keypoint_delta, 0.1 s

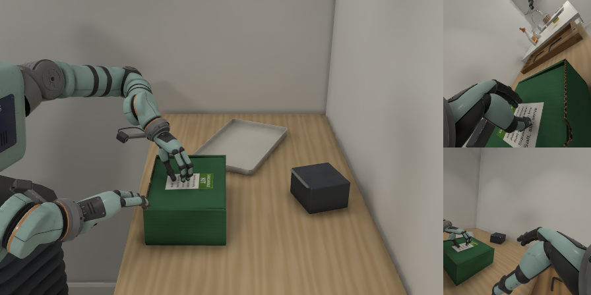R -181 523 834, 11 67 73, 91 -36 20, 81, tips 13 -11 103, 18 89 104, 3 90 105. L -102 656 1206, 25 94 -24, -66 35 66, 29, tips 13 -18 104, 18 -59 105, 4 -60 106. Base. Camera 1627, 0 43 90, 100 0 0

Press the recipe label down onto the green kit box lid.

R500500500501500500501500500t500499500i500500501m500500500 L490501500495502503501499496t500501500i500500500m500499500 B500500500
